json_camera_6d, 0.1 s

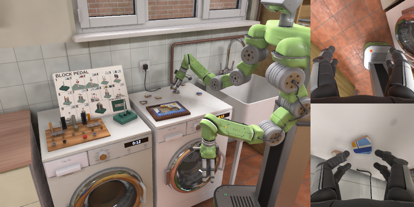R 156 -131 1904, -35 78 52, -34 41 -85, 60, tips 18 -38 147, 18 38 147, -18 38 147, -18 -38 147. L 245 318 1163, 1 90 43, 5 -43 90, 126, tips 18 74 147, 18 -74 147, -18 -74 147, -18 74 147. Base. Camera 1603, -1 -90 -43
{"right": {"position": [0.156, -0.131, 1.904], "rotation": [0.871, 0.477, -0.119, -0.340, 0.411, -0.846], "gripper": 0.060, "thumb": [0.018, -0.038, 0.147], "index": [0.018, 0.038, 0.147], "middle": [-0.018, 0.038, 0.147], "ring": [-0.018, -0.038, 0.147]}, "left": {"position": [0.245, 0.318, 1.163], "rotation": [-0.998, -0.013, 0.054, 0.055, -0.431, 0.901], "gripper": 0.126, "thumb": [0.018, 0.074, 0.147], "index": [0.018, -0.074, 0.147], "middle": [-0.018, -0.074, 0.147], "ring": [-0.018, 0.074, 0.147]}, "base": [0.000, 0.000, 0.000]}

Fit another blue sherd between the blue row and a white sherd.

{"right": {"position": [0.155, -0.122, 1.908], "rotation": [0.874, 0.473, -0.113, -0.332, 0.412, -0.849], "gripper": 0.060, "thumb": [0.018, -0.038, 0.147], "index": [0.018, 0.039, 0.146], "middle": [-0.018, 0.038, 0.147], "ring": [-0.018, -0.038, 0.147]}, "left": {"position": [0.245, 0.318, 1.163], "rotation": [-0.998, -0.013, 0.054, 0.055, -0.431, 0.901], "gripper": 0.126, "thumb": [0.018, 0.074, 0.147], "index": [0.018, -0.074, 0.147], "middle": [-0.018, -0.074, 0.147], "ring": [-0.018, 0.074, 0.147]}, "base": [0.000, 0.000, 0.000]}
